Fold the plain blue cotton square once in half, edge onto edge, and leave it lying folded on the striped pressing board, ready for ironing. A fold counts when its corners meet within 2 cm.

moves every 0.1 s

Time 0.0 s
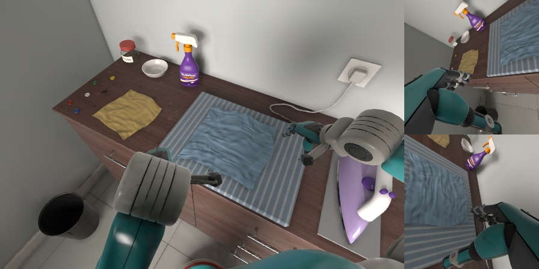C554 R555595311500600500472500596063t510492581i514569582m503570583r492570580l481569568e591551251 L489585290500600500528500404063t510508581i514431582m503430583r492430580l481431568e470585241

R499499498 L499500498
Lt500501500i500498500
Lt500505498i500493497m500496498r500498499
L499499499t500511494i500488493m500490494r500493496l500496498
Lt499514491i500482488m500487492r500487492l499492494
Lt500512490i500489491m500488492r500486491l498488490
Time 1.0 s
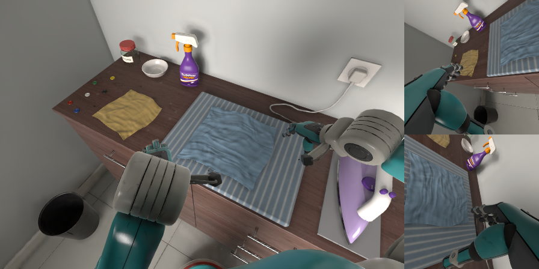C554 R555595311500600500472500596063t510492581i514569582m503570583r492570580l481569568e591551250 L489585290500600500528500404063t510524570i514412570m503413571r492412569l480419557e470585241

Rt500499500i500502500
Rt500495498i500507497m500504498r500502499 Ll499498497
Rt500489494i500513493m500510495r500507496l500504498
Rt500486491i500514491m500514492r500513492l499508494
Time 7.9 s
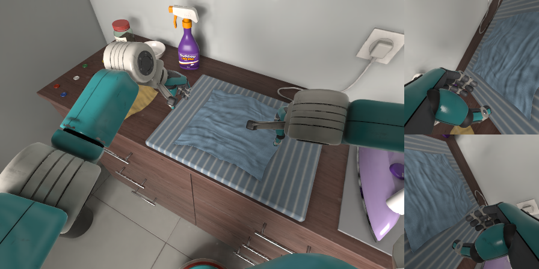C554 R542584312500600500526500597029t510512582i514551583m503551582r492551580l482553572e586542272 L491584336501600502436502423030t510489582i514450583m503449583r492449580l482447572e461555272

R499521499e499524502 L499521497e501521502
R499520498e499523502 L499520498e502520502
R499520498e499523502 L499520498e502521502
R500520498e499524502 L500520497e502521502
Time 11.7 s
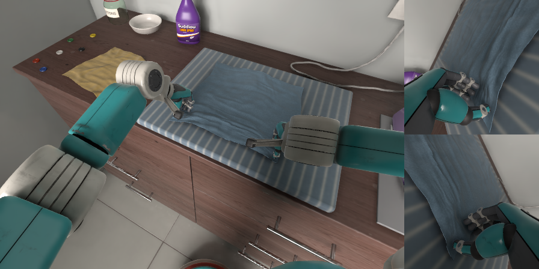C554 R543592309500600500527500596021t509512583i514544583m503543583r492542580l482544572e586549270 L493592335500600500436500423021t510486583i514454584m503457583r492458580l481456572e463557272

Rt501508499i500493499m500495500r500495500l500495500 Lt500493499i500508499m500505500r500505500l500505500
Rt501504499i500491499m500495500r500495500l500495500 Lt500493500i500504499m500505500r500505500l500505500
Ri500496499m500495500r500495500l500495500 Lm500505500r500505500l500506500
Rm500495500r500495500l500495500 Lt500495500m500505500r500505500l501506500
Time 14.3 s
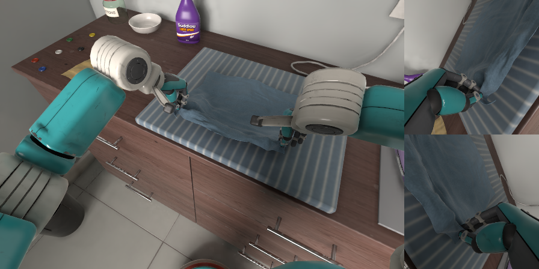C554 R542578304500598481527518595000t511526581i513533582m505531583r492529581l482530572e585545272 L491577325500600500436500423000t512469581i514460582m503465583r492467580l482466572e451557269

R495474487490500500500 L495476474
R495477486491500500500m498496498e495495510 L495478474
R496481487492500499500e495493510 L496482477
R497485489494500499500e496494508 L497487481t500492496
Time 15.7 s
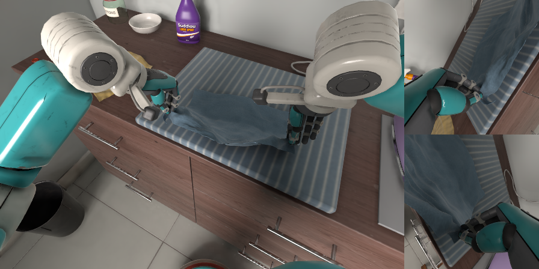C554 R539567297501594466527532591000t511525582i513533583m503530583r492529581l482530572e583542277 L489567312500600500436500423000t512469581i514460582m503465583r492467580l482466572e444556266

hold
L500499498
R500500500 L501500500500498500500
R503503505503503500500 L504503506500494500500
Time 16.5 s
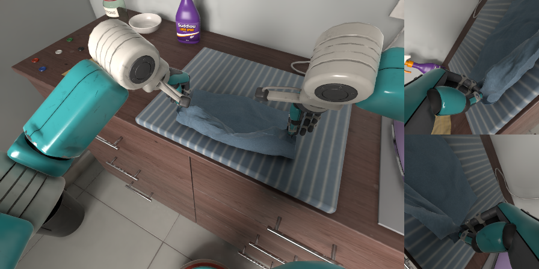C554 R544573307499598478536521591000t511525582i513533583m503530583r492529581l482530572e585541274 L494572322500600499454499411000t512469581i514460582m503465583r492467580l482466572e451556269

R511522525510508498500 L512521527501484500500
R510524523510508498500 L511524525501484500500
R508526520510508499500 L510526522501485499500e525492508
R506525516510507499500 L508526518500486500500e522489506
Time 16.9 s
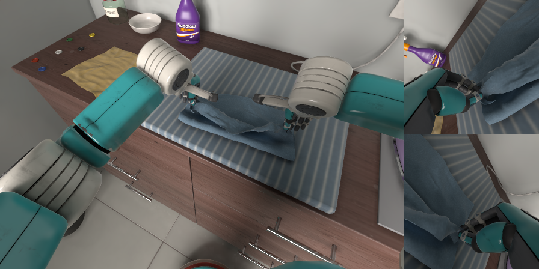C554 R548584317499600492547508588000t511525582i513533583m503530583r492529581l482530572e584545274 L499583333500600500475500403000t512469581i514460582m503465583r492467580l482466572e461555272

R504522511509506499500 L505523513500487500500e522491505
R502518506507505499500 L503519507501490500500e518495503
R501513503504503499500 L501513503501494500500
L499506500
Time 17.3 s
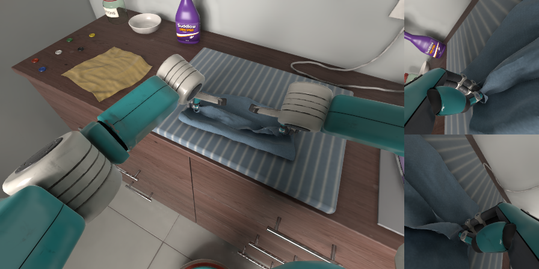C554 R549591320501600500552500585000t511525582i513533583m503529583r492529581l482530572e583548274 L500591337500600500487500401000t512469581i514460582m503465583r492467580l482466572e468553273

R500501499
hold
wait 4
R500499499 L499499496
hold
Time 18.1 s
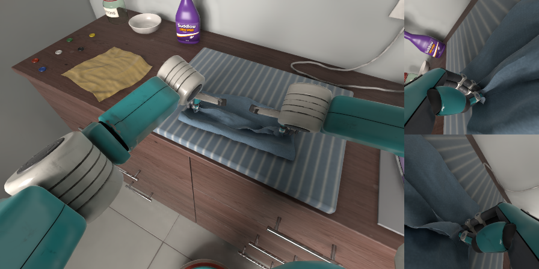C554 R549591320501600500552500585000t511525582i513533583m503529583r492529581l482530572e583548274 L500591337500600500487500401000t512469581i514460582m503465583r492467580l482466572e468553273

hold
R500499499
R501499503 L499499498
R502499507 L499499499t499492497
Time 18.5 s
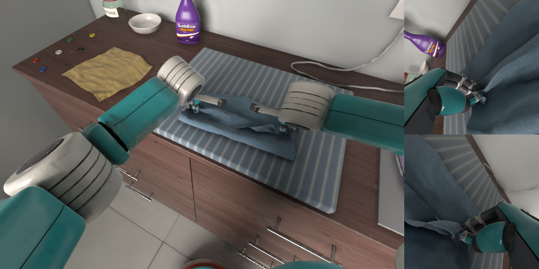C554 R550591322501600500552500585000t511525582i513533583m503529583r492529581l482530572e583548274 L500591337500600500487500401000t512469581i514460582m503465583r492467580l482466572e468553273

R502499507t500507498i500496499m500499499r500502500l500502500 L500498500t499496498i500503499m500502499r500499500l500498500e504494502
R501499504t500501500i501503500m500506500r499508500l499506500 L500498500t499505500i501500500m500496500r500494500l499494500e504492503
R500498501t499494501i501511501m500513500r500512500l500514500 L500498500t498513501i500497500m500491500r500489500l500491500e505493502
R500498501t499496501i500507500m500510500r500508500l500509500 L500498500t498512501i500498500m500493500r500492500l500493500e506494502
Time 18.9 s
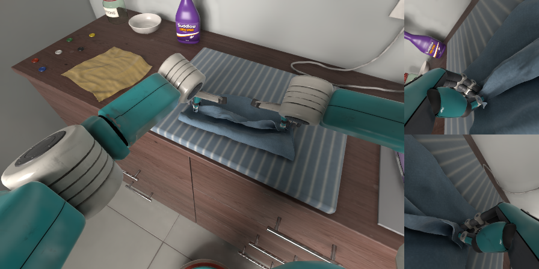C554 R550590324501600500552500585005t510523582i514537584m502538583r491537580l481539572e582548274 L501590338500600500487500401007t511476582i514459582m503460583r491460580l482459572e469551274

R501498502t499489500i500514500m500511500r500512500l500512500 L500498500t499514501i500493500m500490500r500491500l500492500e507494502
R501496502i500511499m500508500r501509500l500508500 L500496500t500508500r500493500l500494500e507493502
R500491501i500506499 L500491499l500494500e504491502
R500486500r500503500 L500486498e500489503
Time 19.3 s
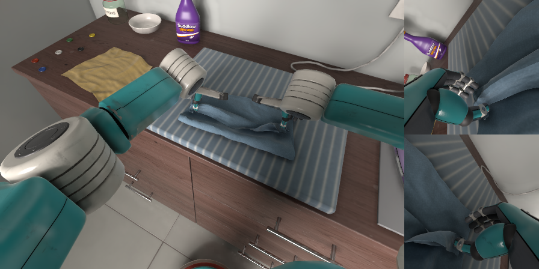C554 R551588325501600500552500585024t509514582i514548583m502547583r492547581l481549572e582548275 L501588339500600500487500401023t510486582i514453582m503452583r491452580l482452572e470549275

R499479499501500500500 L499479498e497487503
R499474498502498499500 L498474498502501499500e492485504
R498471496505495498500 L498470495505504498500e483485503
R496472492507493497500 L498472491508507498500e475488500
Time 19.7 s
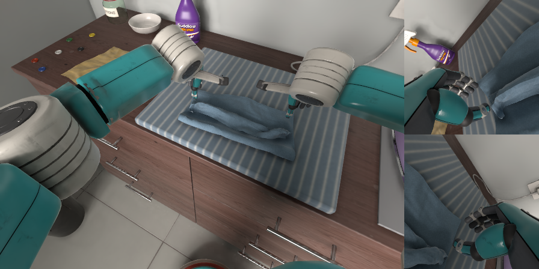C554 R550578324502600505548495588024t510513582i514547583m502547583r491548581l482549572e583545274 L501578338501600505483505402024t510486582i514453582m503452583r491451580l482451572e465543276

R490482486509491496500 L498482483510509498500e469495497
R484493483510490495500 L498493476510510498500e467503493
R483501484510491496500 L499501476510510497500e472507492
R486504487508492497500 L500504480509509497500e481509493
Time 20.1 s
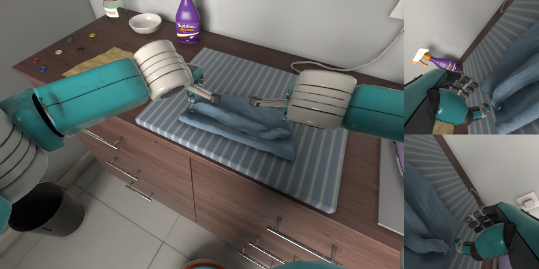C554 R545575319507598519536480591024t510513582i514547583m502547583r491548581l482549572e585544273 L501575331506598519471520406024t510486582i514453582m503452583r491451580l482451572e452543274

R493503492505495498500 L501503488
hold
hold
R499499499
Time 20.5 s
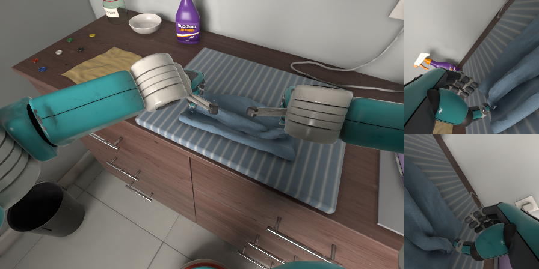C554 R544576318507597522533477592024t510513582i514547583m502547583r491548581l482549572e585544273 L501576329507598521468522408024t510486582i514453582m503452583r491451580l482451572e449544273

hold
hold
hold
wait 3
R498503493500501499500t500505500i500495500m500494500r500494500l500495500 L499505497501499500500t500495500i500504500m500505500r500506500l500504500
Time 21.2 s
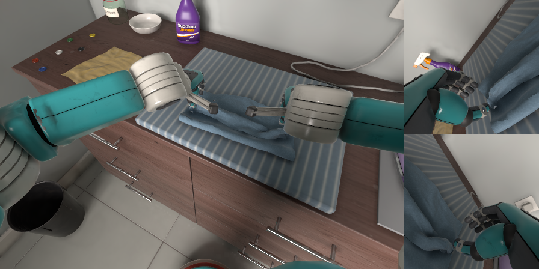C554 R544576318507597522533477592024t510513582i514547583m502547583r491548581l482549572e585545273 L501576329508598521468522408024t510486582i514453582m503452583r491451580l482451572e449544273

R496508488500503499500 L500512496501497500500
R494513484500504500500t500505500i500494500m500494500r500494500l500495500 L500517495500496500500i500504500m500505500r500506500l500504500
R493517483500504500500t500505500i500494500m500495500r500495500l500494500 L500519495500496500500t500496500i500504500m500505500r500506500l500505500
R495520485500503500500 L499520496500496500500i500504500m500505500l500506500
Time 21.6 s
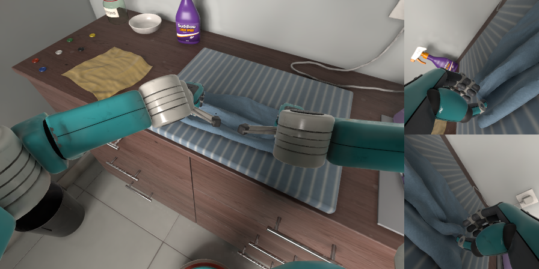C554 R541582312509597521537477590010t510520582i514540583m502540583r491540581l481541572e583549274 L501583328506597522473523406012t510480582i514458582m503459583r491460581l481457573e450549272

R496522488500503500500t500504500 L499520497500496500500t500497500i500504500m500504500
R497520492500503500500t501504499i500497499m500498499 L500518498500496500500t500499500i499500500m500501500
R498517496t501509497i500494498m500497498 L500514498t500494498i500503499m500502499
R499513498500501500500t500501500i501500500m500499500 L499510498500499500500t500498500i500502500m500501500
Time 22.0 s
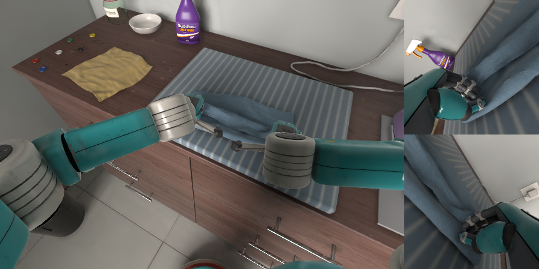C554 R541590310510597521540477589000t510527581i514535582m502537582r491539581l481539572e581554273 L501591328505597522477522405005t510476581i514461582m503462582r491462581l482461572e452553271

R499508499i500502501m500501501 L499507498t500496499i500502500m500501500r500504500l500504500
R500504501m500501501 L499503497t501493498i500503499m500502499r500505500
R501501504 L498500495t500502500i500499500m500499500r500501500l500501500
R502500505 L498500494t500499500i500501500m500501500r500502500l501502500
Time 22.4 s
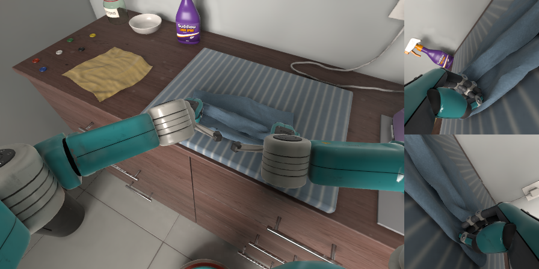C554 R541592311510597521541477589004t510524582i514538583m502538583r491539581l481539572e581554273 L501592327505597522477522405001t511473581i514463582m503463582r491465581l481463573e452555271

R502500506 L498500495t500495498i500503499m500502499
R502501504 L498500497
R501502502t501496501i500503500m500503500r500503500l501503500 L499501498
R501502501 L500501499t500499500i500501500m500499501r500499500l499499500
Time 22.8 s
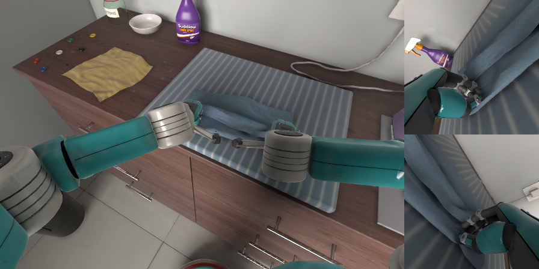C554 R542592313510597521540477589006t509524582i514539583m502539583r491540581l482541572e581554274 L501593327505597522478522405000t510470580i514464582m503465581r491466581l482465573e451555270

R502502503t501492501i500505500m500506500r500505500l500505500 L501499501t500507502i500495501m500494501r500494500l499495500
R502502504497500501500t501491501i500504500l500504500 L501499503497500501500t500511502i500493501m500492501r500492500l500491500
R502502504495500502500t501491500i500504500m500505500r500504500l500505500 L501499504495500501500t500512502i500493501m500492501r501492500l500491500
R503502504495500502500t502489500i500505500m500504500r500504500l500505500 L501500504494500501500t500515502i500493501m500493501r500491500l501493500
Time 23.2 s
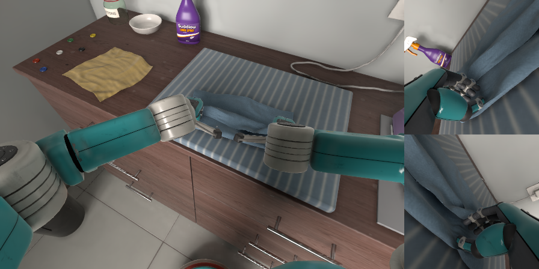C554 R542592315508598516541482590017t509517582i514544583m502545583r491545581l482546572e581553274 L501592328504598517477518404010t510477581i514457583m503456583r492458581l482456573e453554272

R503502504495500502500t502489500i500505500m500505500r500505500l500505500 L501500503495500501500t500516501i500494500m500495500r500493500l501494500
R502502503496500502500t502488500i500505500m500505500r500505500l500505500 L501500503496500501500t500519501i500494500m500494500r500493500l500493499
R501502502497500502500t502487500i500506500m500506500r500506500l500505500 L501501502496500501500t500518501m500496500
R501502502498500501500t502488500i500505500m500505500l500505500 L500501502497500501500t500520500i500495500m500495500r500494500l500493500
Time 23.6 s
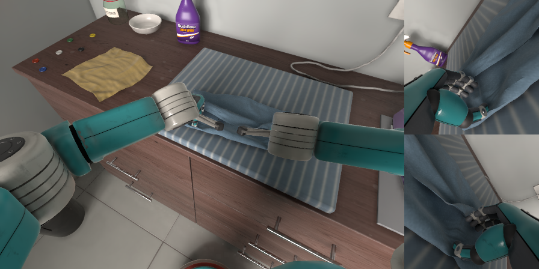C554 R543592316505599511541488590030t509511581i514550583m502550583r491551581l482552573e582551274 L501592329503599511477512403025t510486581i514451583m503450583r492451581l482450572e455552273

R501502502498500501500t503486500i500506500m500506500r500506500l500505500 L500501502498500501500t501520499i500495500m500495500r500494500l500494500
R501502502498500500500t503486500 L499501502498500500500t501521498i500494500m500494500r500494499l500495500
R501502502498500500500t503484499i500506500m500506500r500506500l500505499 L499502501498500500500t501521497i500493500m500493500r500494499l500496500
R500502502t503485499l500504499 L500502501t501516497r500495500
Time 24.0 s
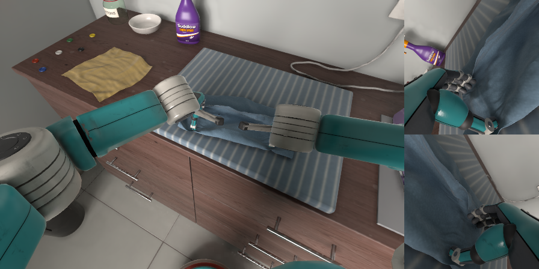C554 R544592317504600508541491591043t509504581i514556583m502557583r491557581l482558572e582551274 L501592331502600508477508403049t510503581i514444583m503444583r492443580l482442572e457551273

R501502501499500501500t503483498i500506500m500506500r501506499l500506498 L500501501499500500500t500510498i500504500m500503500r500506500l500505500
R501502501 L500500502499500500500t500496501i499509499m500506499r500509500l500508500
R501502501499500500500t501492498i500498500m500498500r500494500l500496501 L500500502t500491502m500506499
R501501501t500507502i500490499m500491499r500488500l500489501 L500500501499500501500t499492502r500504500l500503500
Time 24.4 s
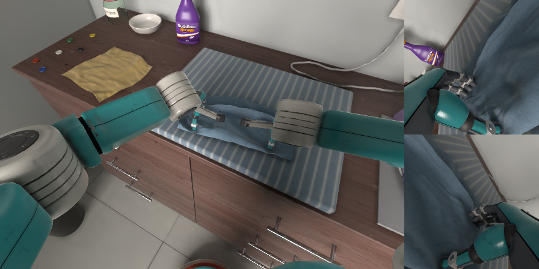C554 R544592319503600505541494591058t511491581i514560583m502560583r492558580l482560572e582550274 L502592332502600506477506403048t510507581i513450582m503447582r492450580l482449572e459551274

R501501502500500500500t499511502r500490500l500491501 L500500502i500501500m500502500r500502500l500502500
R501501503t499509502i500498500m500498500r500499501l500499500 L500501503t500498501i500496501m500497501r500497501l500497500
R502502503500500500500t500504501i500509501m500509501r500511501l500510498 L501501503t500497501i501491501m500493501r500490501l500493500
R502502503t500498499i500516499m500517499r500517500l500514496 L501502503500500500500t500504499i501480499m500481500r500479499l500484496
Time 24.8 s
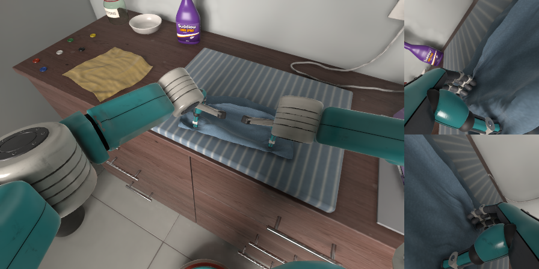C554 R545592320502600505542495591058t510491581i514559584m502559583r492559582l481560571e582550275 L502592334501600505477505403053t510507581i514444583m503443583r492444581l482444572e462550275

R502502503500500500500t500504501i500510499m500510499r500511499l500507498 L501502503t499496501i500489500m500491500r500488499l500489497
R502503503t500498499i500513496m501517496r500514496l500509495 L500502503t500503499i500485496m500485497r500486497l500488494
R502502503500500500500t500500499i500507497r500508497l500507495 L500503503500500500500t500503499i500492497m500489497r500491497
R502503503t499496497i500510495m501515493r500509496l501507495 L500503503t499507496i500490495m500487495r500489496l500491494
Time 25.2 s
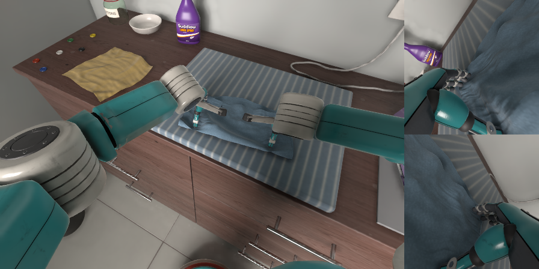C554 R546593322502600504542496591063t510485578i514573580m503577579r492574578l481571566e582550275 L503593336501600504477504403063t510513579i514427580m503426581r492427578l481430566e465550275

R501503503500500500500m500505497r500506497l500507495 L500503503t500505496m500494496l500493495
R501502503t498495496i500507496m499503497r500507496l499507495 L500503502500500500500t498508494i500493496m500495496r500493496l500493495
R501502502t499495495i500507495m499503497r500508495l498507494 L500503501t500507494i500493495m500495496r500493495l499494495
R501503502t500494493 L500502501t499508491i500494495m500495496r500494495l499495495
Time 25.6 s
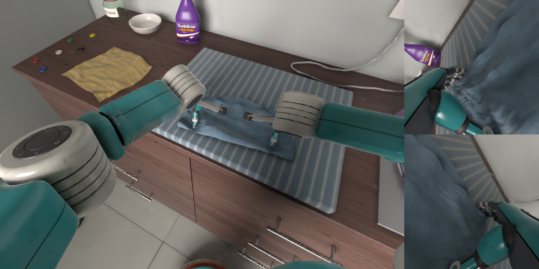C554 R546594323502600503542496591063t509478572i514582574m502583575r492583573l480579559e582551274 L503594337501600503477503403063t509522572i514419575m502418575r492418573l481421560e468550274

R501502501500500500500r500503497 L500501501t500505493i500496497
R500500500 Lt501501499m500498499
R500498499t501499500l500501499 Lr500503502l500502502
R499492499500500500500t501501502 L499492497499500500500t501495504i500503501m500501501r500506504l501504503
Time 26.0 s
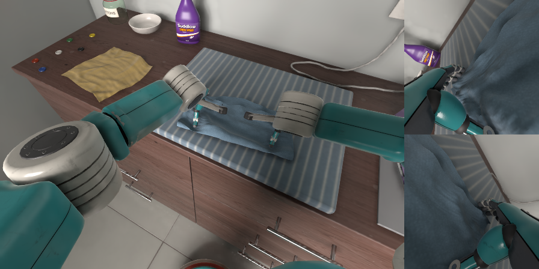C554 R546595323501600503542497591063t509476570i514584573m502585574r492584571l480581557e581551274 L503595338501600503477503403063t510524570i514416573m502416574r491416571l481421559e469550274

R499486499499500500500 L499485497t500492506i500505502m500503501
R500482499t500502502 L499481497498500500500i500504502m500503501
R500481499498500501500t500501501 L499481497t500502499i500497499m500499499r500495497l499496496
R500481499 L499482497499500501500t500504498
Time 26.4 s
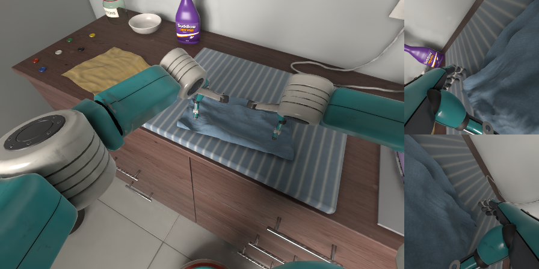C554 R547587324500600501542499591063t510478572i514584573m502585574r492584571l480581557e582548275 L503587338500600501477501403063t510519574i514418574m502417574r491418573l482423562e468547275

R499484498 L499484497
R499490498 L499489497499500500500m500499500
hold
Ll499498498
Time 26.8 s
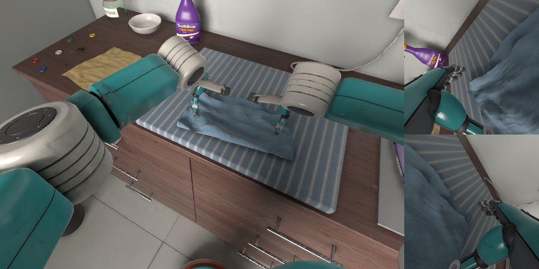C554 R546584324500600501542499591063t510478572i514584573m502585574r492584571l480581557e582547275 L503584338500600500477500403063t510522573i514416573m502416574r491416571l481421559e468544276

hold
Ll499498498
hold
Ll500499499
hold
L498499496
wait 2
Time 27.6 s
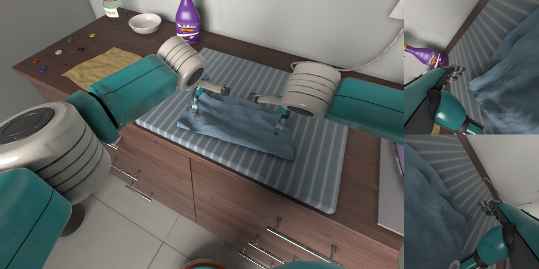C554 R546584324500600501542499591063t510478572i514584573m502585574r492584571l480581557e582547275 L503584337500600500477500403063t510522573i514416573m502416574r491416571l480419557e467545276

hold
R501499498500506500500t500503502i500495504m500494504r500495504l501495505 L499499500501497500500t500498502i500507505m500506504r500506504l501505505
R502499498501513499500t500510507i500489508m500488508r500489508l501490509 L498499502502494500500t500490507i500513508m500512508r500512508l501510509
R503499498502517498500t500511507i500489507m500488507r500488508l501490509 L497499504503493500500t500489507i500514508m500512507r500512508l501510509
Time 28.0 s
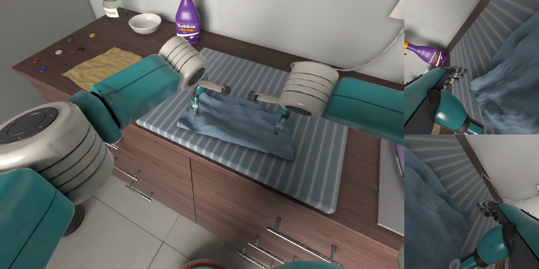C554 R547584323501600501549499587063t510481575i514579577m502579577r492580575l481576562e581548276 L503584339500600501481501402063t510519575i514422577m502421578r491421575l481424562e468544276

R503499498502518498500t500509505i500487506m500487505r500487505l501490507 L497499504503493499500t500491505i500514505m500512505r500512505l501510507
R503499498502516499500t500505503i500486504m500488503r500487502l501490506 L497499503504493499500t500491504i500512503m500512503r500513502l501510506
R502499498502512499500t500503502i500489502m500489501r500489501l501490505 L498499502504495499500t500485502m500511501r500512501l501510505
R501499498501507499500t500504501i500489500m500487500r500487500 Li500513500m500513500r500512500
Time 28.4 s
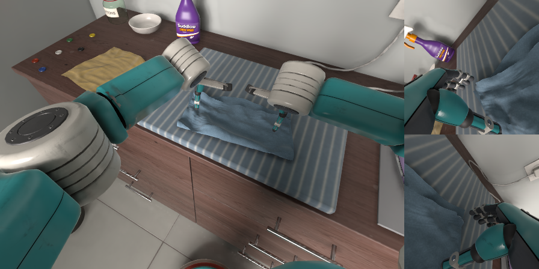C554 R548584323503600503567495574063t510491581i514563583m502564583r492563580l482564570e579551278 L502584341501600506490506401058t509505582i514438583m503437583r492437580l482436570e470544276

Rt500513502i500489500m500488500r500487500l500490502 L499499498501499499500t500488500i500512500m500512500r500512500l500510502
Ri500488500m500488500r500488500l500489501 Lt500489500i500511500m500512500r500512500l500511501
Rt500513500i500488500m500488500r500488500l500488500 Lt500488500i500512500m500512500r500512500l500512500
Rt500511500i500488500m500488500r500488500l500490500 Lt500489500i500512500m500512500r500512500l500510500
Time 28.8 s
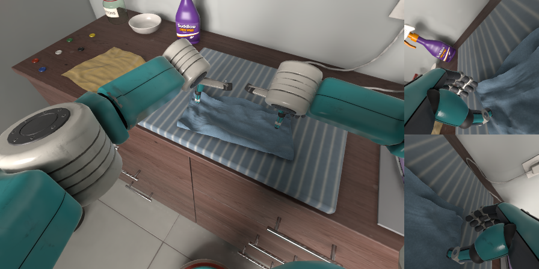C554 R549584323504600503569495572035t510503582i514549583m502548583r492548580l482550572e578551278 L502584342502600506491507401028t509490582i514452583m503452583r492452580l482450572e471545276

Rt500510500i500494500m500494500r500495500l500490500 Lt501490500i500506500m500505500r500506500l500510500
Rt500511500i500494500m500495500r500495500l500495500 Lt501491500i500505500m500506500r500505500l500505500
Rt500511500m500497500l500496500 Lt501497499i500504499m500502499l500504500
Rt500503499i500497499 Lt501492498i500507498m500505499
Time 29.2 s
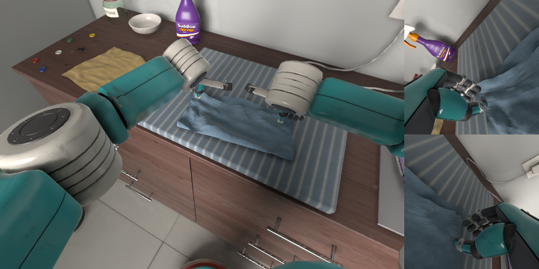C554 R549584323504600503569495572014t510516582i514540583m502540583r492540580l482542572e578551278 L502584342501600506491507401009t510479582i514461583m503460583r491460581l482458572e471545276

Rt501508498i500494498m500496499 Lt500498500i500502500m500501500
R500501499t500503500i500499500m500499500 L499500496t500494498i500502499m500502499
R500503498501500500500t501508498i500497499m500499499 L498502495501501500500t499501501i500497501m500499500
R499505498501500499500t500501501i500503501m500501500 L498505495
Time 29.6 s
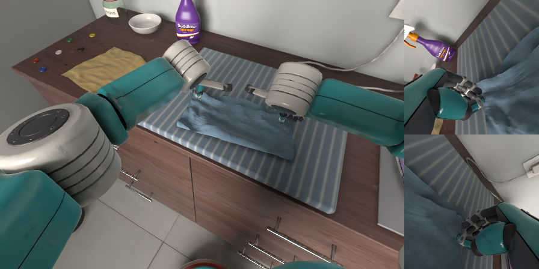C554 R549585323504600503569495572005t510523581i514537582m502538582r492539580l482540572e578551278 L502585341501600507491507401002t510475581i514464582m503462582r491461581l482460572e470545276

R499507498502500499500t500502500i500499500m501500500 L498507494501502500500m500499501
R499509499502500499500t499499501i500502501m500501501 L498509494
R499510499 L498510495500502501500
R499509498501500499500 L499510496
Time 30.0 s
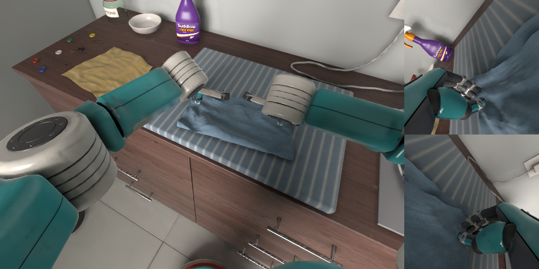C554 R549588323505600505569493572005t510523582i514538583m503539583r492539580l482540572e578553277 L502589340501600507488507401006t510477582i514461583m503461583r491461581l482460572e469547275

R500509498i500501500 L499508496
R500507498 L499507496
R499505499 L499505497
R500503500 L498503496
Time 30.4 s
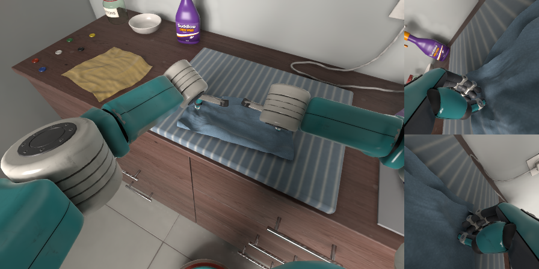C554 R549592323506600506569492572006t510523582i514539583m502539583r492539580l482540572e578554277 L502592340501600507488507401006t510477582i514461583m503461583r491461581l482460572e470549275

R502501501 L495500494e493498501
R503500503 L493500493
R504501504 L493500493
R503501502503500497500 L494500493t499502501
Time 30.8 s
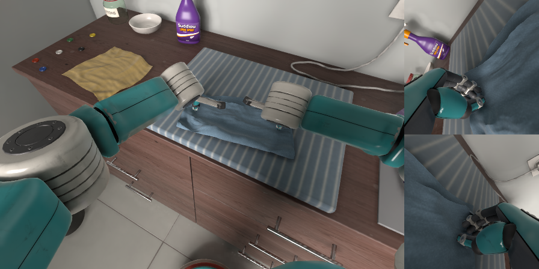C554 R550592325505600506569492572009t509520583i514539583m502539583r492539580l482540572e578554278 L500592339501600507487507401004t511475582i514461583m503461583r491461581l482460572e466548275

R501502499509500491500t501503499 L494500493t499503501
R500503499509500491500t501501499i500503500m500503500r500503500l500503500 L495500494
R502503501502500497500 Lt498504501
R505503503497500502500t502498499i500506500m500506499r500506500l500506500 L499496499t497504501
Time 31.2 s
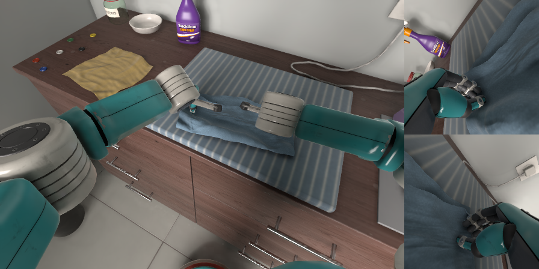C554 R550591326513598514567481571013t509518582i514541583m502541583r492541580l482542572e577555278 L499592337501600507488507401004t512475582i514461583m503461583r491461581l482460572e463549275

R505503504496500504500m500504500 L500490500t497505501
R505503503497500504500t502497500i500506500m500506500r500506500l500506500 L499482500t498502500
R505503503497500503500t503498500 L497476499t500499500
R504502502497500502500t503496500i500506500m500506500r500506500l500506500 L493474499500501500500
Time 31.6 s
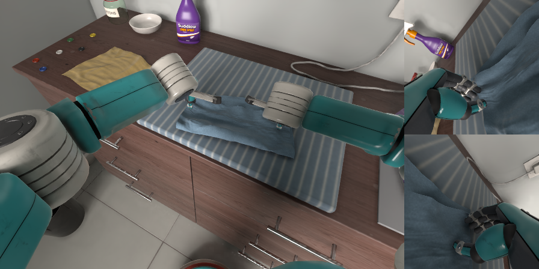C554 R552591327508599508568489572026t509511582i514547583m502547583r492547580l482549572e578554278 L498586338501600507488507401008t509479583i514461583m503461583r491461581l482460572e461546276

R503502502 L488474500499503500500
R503502502499500501500t503496500i500506500m500506500r500506500l500506500 L483477502498504500500
R503502502499500501500 L478482502497504500500
R503502502t503496500i500506500m500506500r500506500l501504500 L475486502497503500500
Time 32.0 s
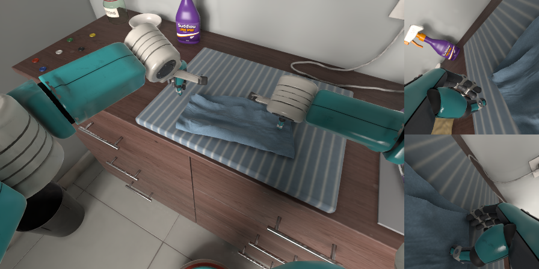C554 R553592328505600505568493573039t509505581i514553583m502553583r492554580l481556573e579553277 L491577338501600504483505402006t509477583i514461583m503461583r491461581l482460572e456541276

R503502502499500500500 L473489502497503501500
R503502502499501500500t504495500i500506500m500506500r500506500l500504499 L475492502498504501500
R503502502l500504499 L479495502498504500500
R503502501500500501500t504494500i500506500m500506500r500506500l499506498 L486497501498502500500
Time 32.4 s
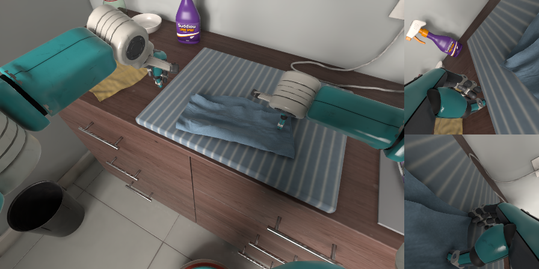C554 R554592329504600504569494572051t509499581i514560583m502560583r492560580l482560572e579553278 L481573340500600501478501402006t509477583i514461583m503461583r491461581l482460572e451539275

R503501501 L493498499
R502501501l500503499
hold
Rt503501501
hold
